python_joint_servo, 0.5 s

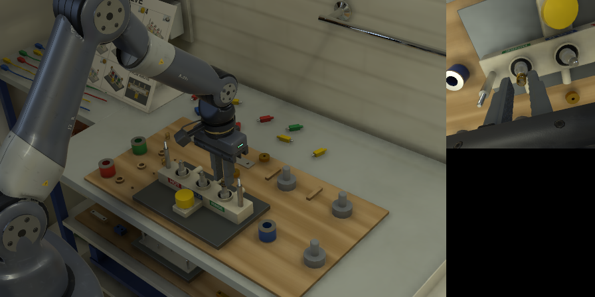R joints -3 44 87 0 48 -5, 526 29 871, 1 0 -100, -15 99 0, 20. Torso joints 500. Base. Camera -160 -925 1768, 48 66 -57, 78 -62 -7
arm.servo_j([-0.061, 0.766, 1.524, 0.004, 0.841, -0.090])
arm.gripper.move(0.020)
torso.move(0.500)
base.move(0.000, 0.000, 0.000)

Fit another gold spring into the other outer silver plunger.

arm.servo_j([-0.194, 0.784, 1.426, 0.001, 0.922, 0.045])
arm.gripper.move(0.032)
